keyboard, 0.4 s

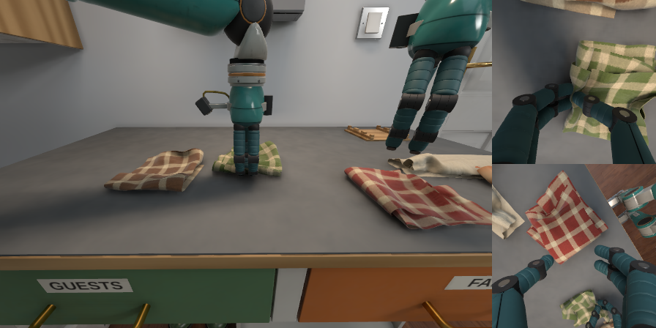R 218 62 237, 0 100 1, -58 1 -81, 56, tips 0 -37 145, 12 36 147, -12 36 147. L 2 151 308, 0 100 1, 2 -1 100, 0, tips 0 6 140, 12 -8 143, -12 -9 143. Base. Head 0 25. Camera 345, 0 42 91, 100 0 0

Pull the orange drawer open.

R> x1 L> w3 thumb 0 -3 -1 index 0 4 -1 middle 0 3 -1
